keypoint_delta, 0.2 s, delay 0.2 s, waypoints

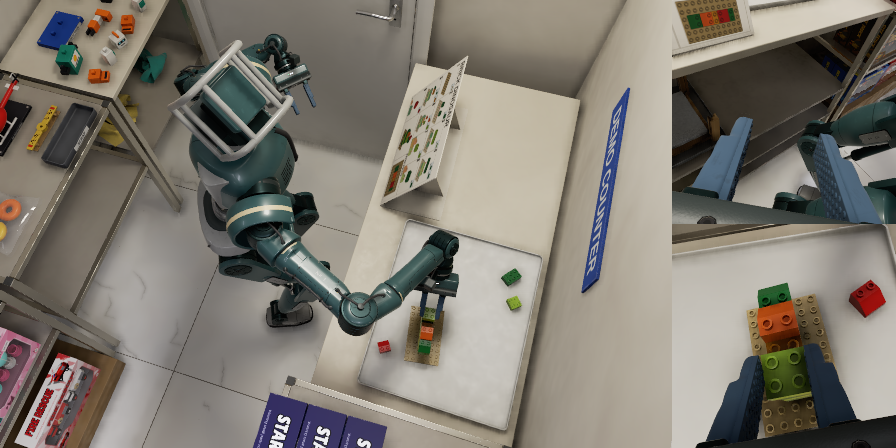R 174 1615 434, -14 75 -65, -98 -1 20, 30. L -175 1597 1089, 40 47 -79, -89 1 -45, 46. Base. Camera 1741, -4 92 40, 100 5 0

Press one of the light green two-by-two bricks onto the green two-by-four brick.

R499510499472500506531501493 L501500501499500499499499498 B500500500
